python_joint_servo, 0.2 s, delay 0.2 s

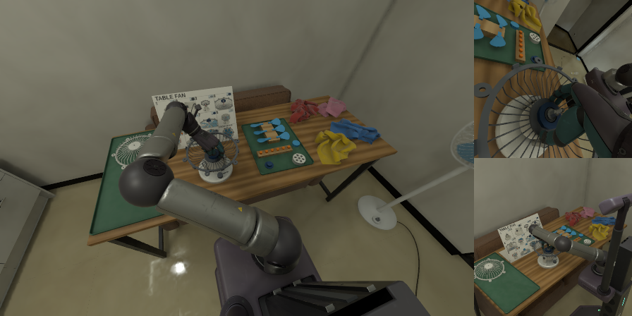R joints -58 60 -68 78 22 96 119, 502 98 139, 0 0 -100, -60 -80 0, 63, tips 15 8 124, 24 86 126, 6 86 126, -10 40 62, -21 39 56. Torso joints 628. Base. Camera 14 133 707, 59 -18 -79, -30 -95 0
arm.servo_j([-1.013, 1.039, -1.186, 1.361, 0.386, 1.671, 2.077])
arm.gripper.move(0.063)
arm.move_thumb(0.015, 0.008, 0.124)
arm.move_index(0.024, 0.086, 0.126)
arm.move_middle(0.006, 0.086, 0.126)
arm.move_ring(-0.010, 0.040, 0.062)
arm.move_little(-0.021, 0.039, 0.056)
torso.move(0.628)
base.move(0.000, 0.000, 0.000)

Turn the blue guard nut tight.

arm.servo_j([-1.213, 0.890, -1.175, 1.617, 0.174, 1.207, 1.648])
arm.gripper.move(0.062)
arm.move_thumb(0.015, 0.009, 0.124)
arm.move_index(0.024, 0.085, 0.126)
arm.move_ring(-0.010, 0.039, 0.066)
arm.move_little(-0.021, 0.039, 0.059)
